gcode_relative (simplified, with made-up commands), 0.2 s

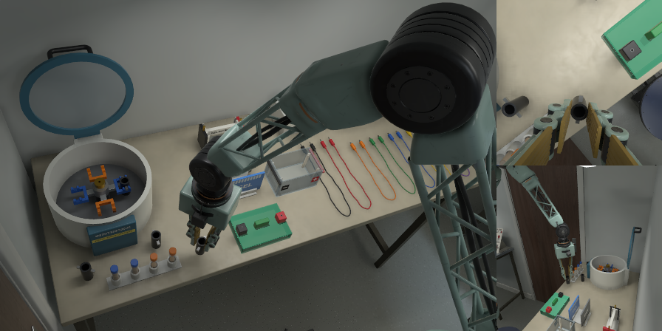R 561 397 955, 0 1 -100, -72 -70 -1, 26. Base. Camera 95 651 1997, 50 -36 -79, -39 -91 16

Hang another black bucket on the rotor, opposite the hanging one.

G91 G1 X10.1 Y11.2 Z42.3 A-0.1 B-0.2 C3.6 S16.9
